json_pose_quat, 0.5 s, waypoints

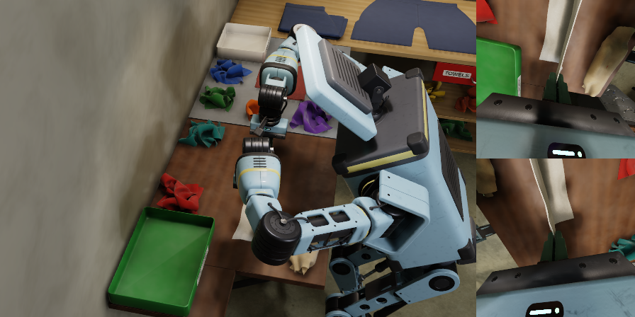R 417 -76 151, 1 2 -100, 100 0 1, 2. L 419 165 152, 0 -2 -100, -100 0 0, 2. Base. Camera 260 1348 1387, 13 -74 -67, -98 -20 3
{"right": {"position": [0.417, -0.076, 0.151], "rotation": [0.006, -0.709, -0.706, -0.011], "gripper": 0.002}, "left": {"position": [0.419, 0.165, 0.152], "rotation": [0.004, 0.706, -0.709, 0.007], "gripper": 0.002}, "base": [0.000, 0.000, 0.000]}

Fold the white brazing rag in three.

{"right": {"position": [0.462, -0.077, 0.104], "rotation": [0.005, -0.709, -0.705, -0.011], "gripper": 0.000}, "left": {"position": [0.463, 0.166, 0.105], "rotation": [0.003, 0.706, -0.708, 0.008], "gripper": 0.000}}
